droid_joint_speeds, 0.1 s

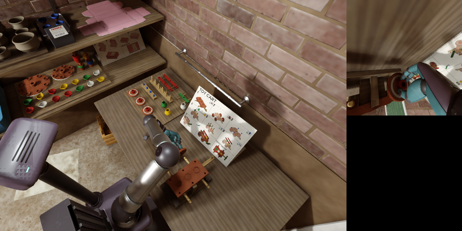R joints -2 48 58 99 98 -109 -168, 452 103 893, -2 -100 -6, 65 3 -76, 19, tips 15 29 124, 24 64 125, 6 63 126, -10 43 56, -22 41 51. Torso joints 523. Base. Camera 164 -252 1865, 34 48 -81, 81 -59 -1

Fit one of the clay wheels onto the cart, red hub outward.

[-0.11, -0.17, -0.25, 0.15, -0.03, 0.14, 0.13, 0.95, 0.000, 0.000, 0.000, 0.000, 0.000, 0.000, 0.000, 0.000, 0.000, 0.000, 0.000, 0.000, 0.000, 0.000, 0.000, -0.006, 0.000, 0.000, 0.00]
